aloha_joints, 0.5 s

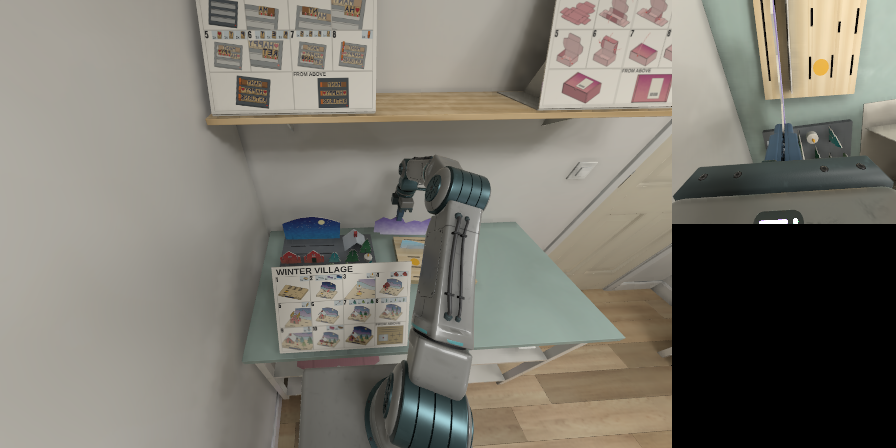R joints 22 53 17 66 -15 63 -91, 691 -149 195, 0 0 -100, -100 7 0, 2. Torso joints 593. Base. Head -3 43. Camera 6 146 810, 73 -4 -68, -5 -100 0
[0.387, 0.921, 0.296, 1.155, -0.264, 1.102, -1.588, 0.02, 0.593, 0.000, 0.000, 0.000, -0.049, 0.751]

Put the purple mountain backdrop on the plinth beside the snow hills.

[0.525, 1.051, 0.280, 0.991, -0.275, 1.123, -1.751, 0.00, 0.593, 0.000, 0.000, 0.000, -0.048, 0.751]
